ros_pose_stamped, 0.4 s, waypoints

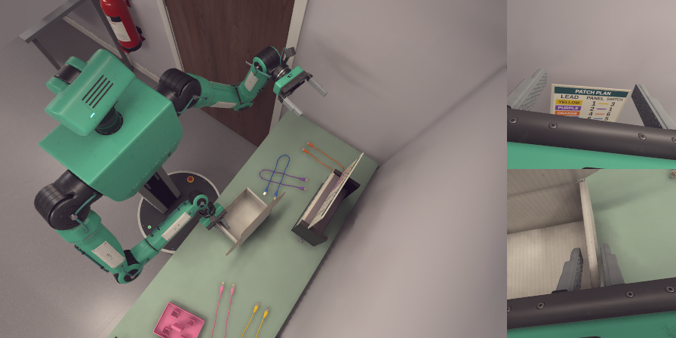R 413 16 75, 70 -9 -71, -13 -99 0, 24. L 462 452 613, 98 -19 -7, -19 -98 4, 110. Base. Camera 596 -108 1396, -18 31 -93, 81 58 4
right_pose: {position: {x: 0.4127, y: 0.0160, z: 0.0750}, orientation: {x: 0.922, y: -0.059, z: 0.381, w: 0.023}}
right_gripper: {position: 0.0240}
left_pose: {position: {x: 0.4624, y: 0.4521, z: 0.6131}, orientation: {x: 0.730, y: -0.055, z: 0.677, w: 0.079}}
left_gripper: {position: 0.1100}
base: {forward: 0.0000, left: 0.0000, turn_left: 0.000}

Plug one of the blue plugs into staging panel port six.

right_pose: {position: {x: 0.4129, y: 0.0160, z: 0.0755}, orientation: {x: 0.922, y: -0.061, z: 0.382, w: 0.026}}
right_gripper: {position: 0.0195}
left_pose: {position: {x: 0.4625, y: 0.4523, z: 0.6131}, orientation: {x: 0.730, y: -0.055, z: 0.677, w: 0.078}}
